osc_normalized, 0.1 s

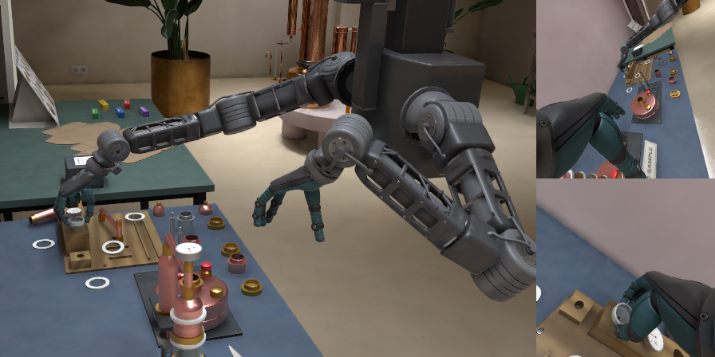R 734 -364 95, 0 -1 -100, 100 0 0, 35, tips 15 22 124, 24 72 125, 6 72 125, -10 40 59. L 390 300 332, 0 0 -100, -58 82 0, 96, tips 15 12 123, 21 -106 124, 4 -106 125, -13 -107 122. Base. Camera 839 1360 851, -33 -88 -35, -94 33 5

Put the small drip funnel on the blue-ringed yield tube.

[-0.001, 0.002, 0.044, 0.000, 0.000, 0.000, 0.58, 0.000, 0.000, 0.000, 0.000, 0.000, 0.000, 0.000, 0.000, 0.000, 0.000, 0.000, 0.000, 0.000, 0.000, 0.000, 0.000, 0.000, 0.000, -1.00, 0.000, 0.000, 0.000, 0.000, 0.000, 0.000, 0.000, 0.000, 0.000, 0.000, 0.000, 0.000, 0.000, 0.000, 0.000]
